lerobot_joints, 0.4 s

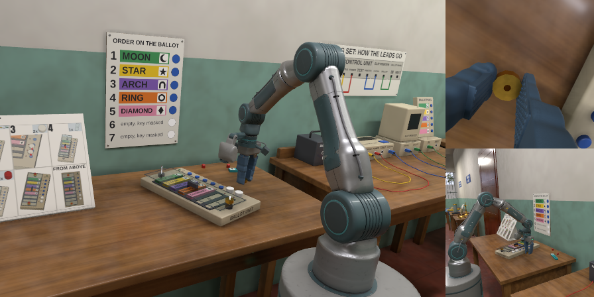R joints -1 28 102 4 51 -26, 565 25 44, -2 5 -100, -42 91 5, 25. Torso joints 37. Base. Camera -601 685 551, 86 -42 -28, -41 -91 10
{"j1.pos": -1.4, "j2.pos": 27.8, "j3.pos": 102.0, "j4.pos": 3.7, "j5.pos": 51.3, "j6.pos": -25.5, "grip.pos": 28, "t1.pos": 37.1, "forward.pos": 0.0, "left.pos": 0.0, "turn_left.pos": 0.0}

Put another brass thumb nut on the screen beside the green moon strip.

{"j1.pos": -3.9, "j2.pos": 20.3, "j3.pos": 107.3, "j4.pos": 2.6, "j5.pos": 41.8, "j6.pos": -36.6, "grip.pos": 0, "t1.pos": 37.1, "forward.pos": 0.0, "left.pos": 0.1, "turn_left.pos": 0.0}
